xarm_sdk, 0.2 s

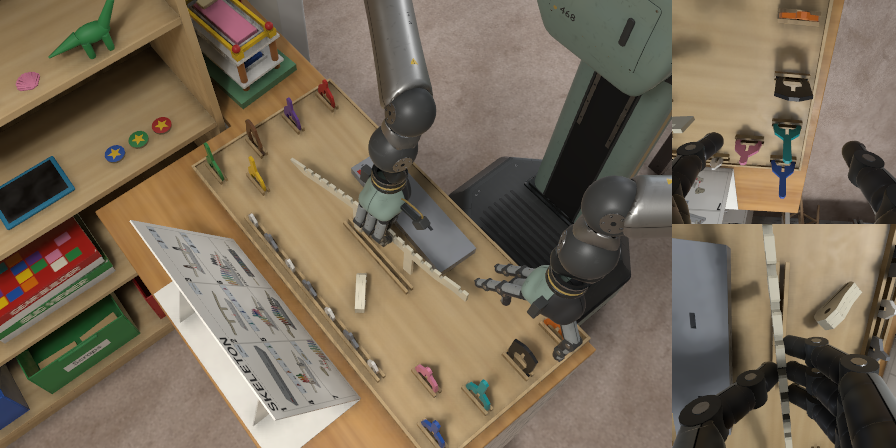R 592 -12 139, 10 2 -100, 99 13 10, 1, tips 0 -12 144, 23 7 146, 0 7 146, -23 7 146. L 539 301 203, 15 0 -99, 0 100 0, 98, tips 0 58 145, 23 -103 129, 0 -58 147, -23 -103 129. Base. Camera 971 438 1258, -25 -40 -88, -79 61 -5
right.set_servo_cartesian([592.4, -11.6, 138.7, 174.4, -0.2, 97.4])
right.set_gripper_position(8)
right.move_thumb(0.0, -11.9, 144.2)
right.move_index(23.0, 7.0, 146.2)
right.move_middle(0.0, 7.0, 146.2)
right.move_ring(-23.0, 6.9, 146.2)
left.set_servo_cartesian([539.2, 301.2, 202.9, -179.8, 8.6, -179.8])
left.set_gripper_position(660)
left.move_thumb(0.0, 58.0, 145.5)
left.move_index(23.0, -102.6, 129.1)
left.move_middle(0.0, -57.7, 147.0)
left.move_ring(-23.0, -102.6, 129.1)
base.move(0.0, 0.0, 0.0)

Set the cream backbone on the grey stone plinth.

right.set_servo_cartesian([583.5, -16.0, 149.0, 174.4, -0.2, 112.9])
right.set_gripper_position(0)
right.move_thumb(0.0, -0.5, 139.5)
right.move_index(23.0, 0.5, 143.6)
right.move_middle(0.0, 0.4, 143.6)
right.move_ring(-23.0, 0.4, 143.5)
left.set_servo_cartesian([527.0, 308.8, 162.8, -179.0, 9.7, -179.6])
left.set_gripper_position(712)
left.move_thumb(0.0, 63.0, 145.4)
left.move_index(23.0, -102.5, 129.2)
left.move_middle(0.0, -60.8, 146.9)
left.move_ring(-23.0, -102.5, 129.2)
base.move(0.0, 0.1, 0.0)
